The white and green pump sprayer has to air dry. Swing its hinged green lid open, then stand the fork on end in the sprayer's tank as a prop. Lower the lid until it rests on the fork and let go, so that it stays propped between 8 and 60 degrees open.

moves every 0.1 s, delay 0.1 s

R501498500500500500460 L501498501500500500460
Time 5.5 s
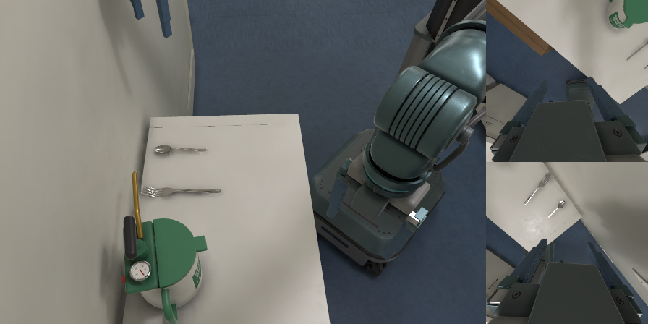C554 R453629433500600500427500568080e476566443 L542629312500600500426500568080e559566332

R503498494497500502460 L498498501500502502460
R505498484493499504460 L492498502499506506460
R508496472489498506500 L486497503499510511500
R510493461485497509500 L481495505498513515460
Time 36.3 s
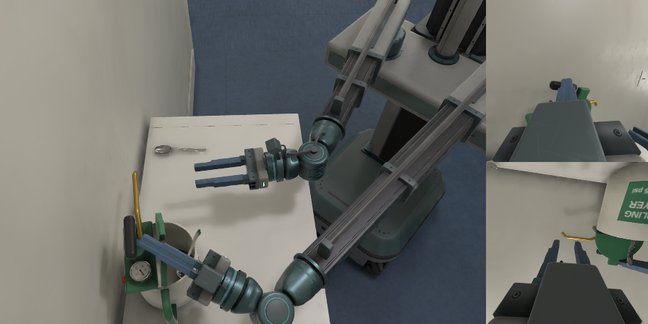C554 R474674368401503488512500401030e549672398 L458652320413468538547467582000e530672316

L512497505
L516498504500500500500
L519499504
L520501504499500499500
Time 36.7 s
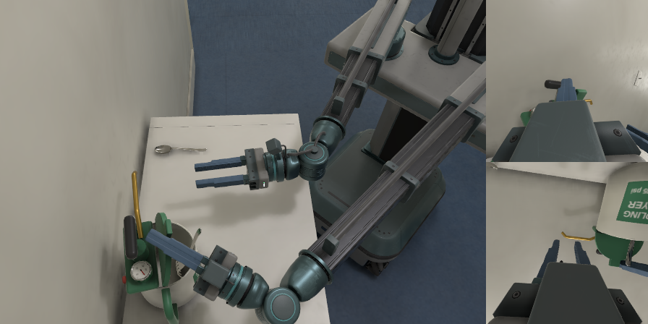C554 R474674368401503488512500401030e549672398 L462652322413468538548467581000e534672317

L519503504499500498500
L518506504498500497500
L518508504498500496500
L517509504498500495500
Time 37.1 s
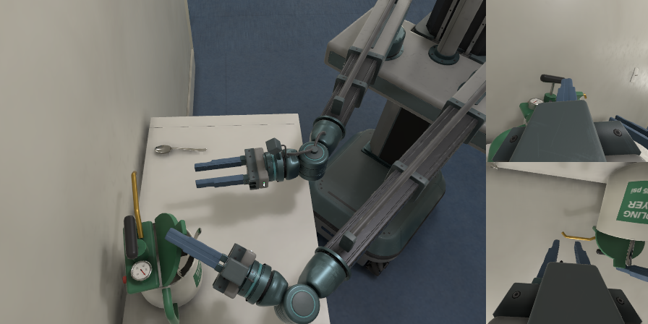C554 R474674368401503488512500401030e549672398 L470654324412471539547467582000e542672319

L514509504498500495500
L510507503498500496500
L507504502
L505503502499500498500
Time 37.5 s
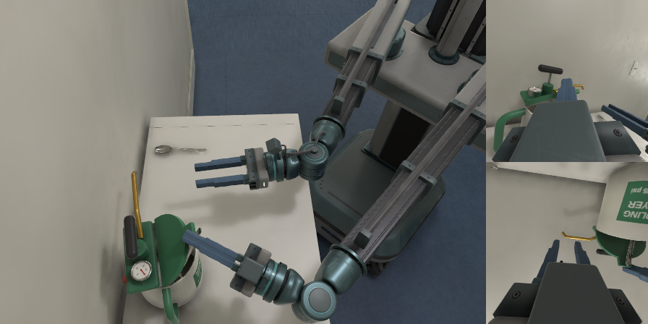C554 R474674368401503488512500401030e549672398 L475658325411477539545466583000e548672320

L505503502499500498500
hold
hold
hold
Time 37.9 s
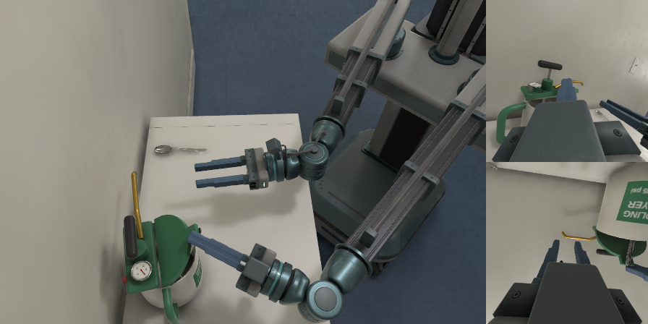C554 R474674368401503488512500401030e549672398 L477660325410481540544466583000e550672320

hold
hold
L500498501
hold
hold
L500498501
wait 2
L505493499501500502500
L510487497502500505500
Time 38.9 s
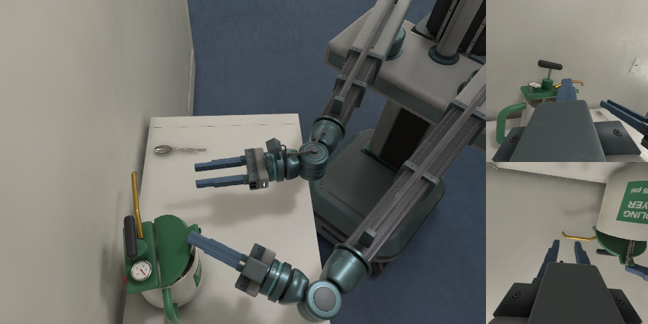C554 R474674368401503488512500401030e549672398 L477660325410481540544466583000e550672320

L518486493502500505500
L526488490502500504540
L535490486501500503500
L539492484501500503500
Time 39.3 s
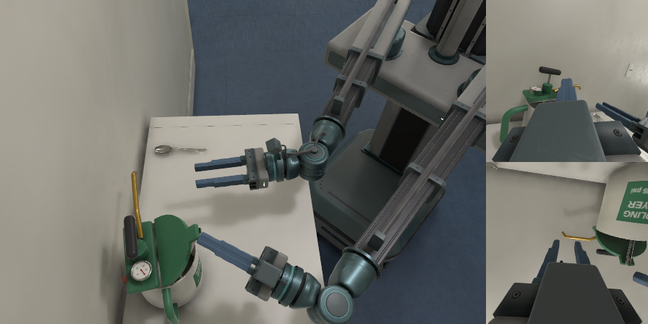C554 R474674368401503488512500401030e549672398 L484656322412474539546466582000e555672318

L540494483
L536496485
L527497489
L518497493
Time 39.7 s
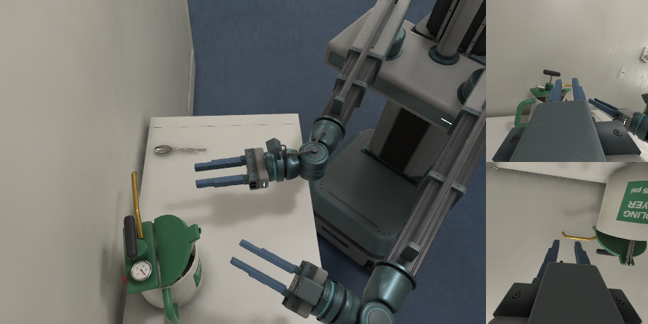C554 R474674368401503488512500401030e549672398 L500654315412472539547467582028e569672313

L509497497
hold
hold
hold
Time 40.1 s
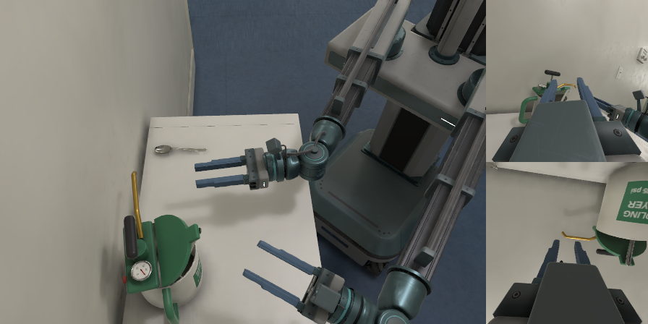C554 R474674368401503488512500401030e549672398 L504654313412472539547467582040e573672311

hold
L501498501
hold
hold
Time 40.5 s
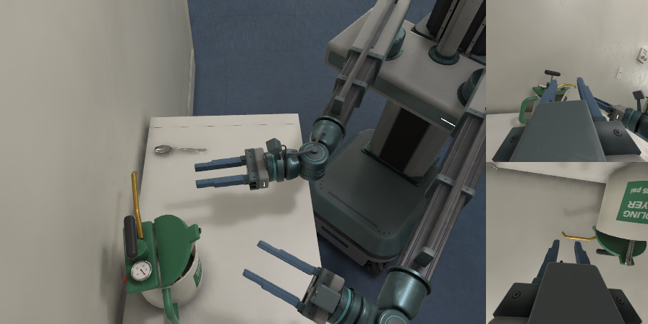C554 R474674368401503488512500401030e549672398 L504654313412472539547467582040e573672311

hold
hold
hold
hold
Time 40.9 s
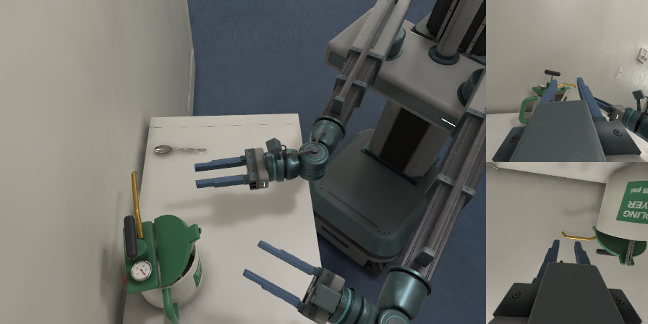C554 R474674368401503488512500401030e549672398 L505654313412472539547467582040e573672311

done
